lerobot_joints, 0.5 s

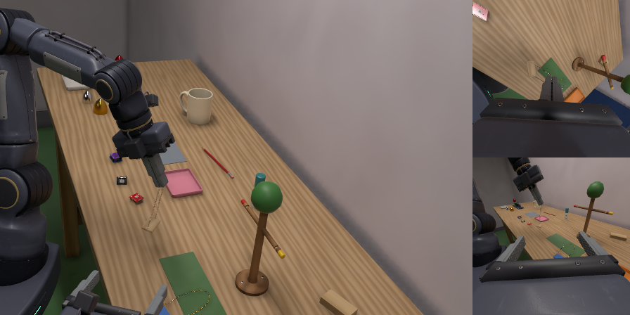R joints 3 25 -1 102 66 79 49, 444 -44 1009, -3 99 -11, 100 4 7, 110. L joints 2 -12 18 109 -25 65 105, 383 231 1032, 41 3 -91, 91 -7 40, 1. Torso joints 385. Camera 724 -615 1659, -18 83 -52, 95 28 11
{"right_j1.pos": 2.8, "right_j2.pos": 25.4, "right_j3.pos": -1.4, "right_j4.pos": 102.4, "right_j5.pos": 65.8, "right_j6.pos": 79.1, "right_j7.pos": 49.4, "right_grip.pos": 100, "left_j1.pos": 2.3, "left_j2.pos": -11.6, "left_j3.pos": 17.8, "left_j4.pos": 108.6, "left_j5.pos": -24.9, "left_j6.pos": 65.4, "left_j7.pos": 104.9, "left_grip.pos": 1, "t1.pos": 384.7}

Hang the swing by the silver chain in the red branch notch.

{"right_j1.pos": 2.8, "right_j2.pos": 25.3, "right_j3.pos": -1.4, "right_j4.pos": 102.5, "right_j5.pos": 65.8, "right_j6.pos": 79.2, "right_j7.pos": 49.4, "right_grip.pos": 100, "left_j1.pos": 1.2, "left_j2.pos": 5.1, "left_j3.pos": 18.6, "left_j4.pos": 85.9, "left_j5.pos": -36.7, "left_j6.pos": 73.9, "left_j7.pos": 75.4, "left_grip.pos": 0, "t1.pos": 384.6}
